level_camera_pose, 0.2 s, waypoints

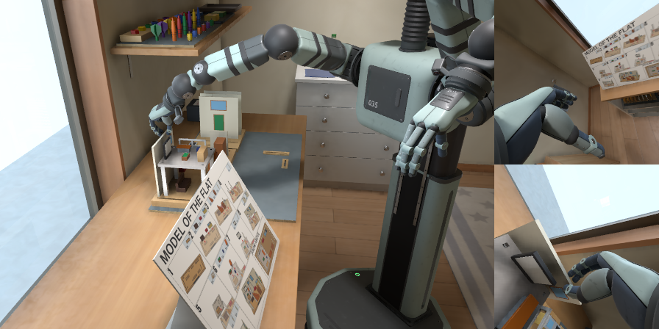R -268 493 1192, 6 93 36, -98 -1 19, 13, tips 13 27 105, 20 53 106, 6 52 106, -8 34 55. L 283 298 594, 0 100 0, 87 0 50, 81, tips 13 10 103, 18 -89 104, 3 -89 105, -11 -90 102. Base. Camera 1458, -1 46 89, 100 1 0
R433623548506593536402499519013t500500500i500500500m500500500r500500500 L571574399500600500587500550081t500500500i500500500m500500500r500500500 B500500500

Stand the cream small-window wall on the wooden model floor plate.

R433620548506593536402499519014i500501500
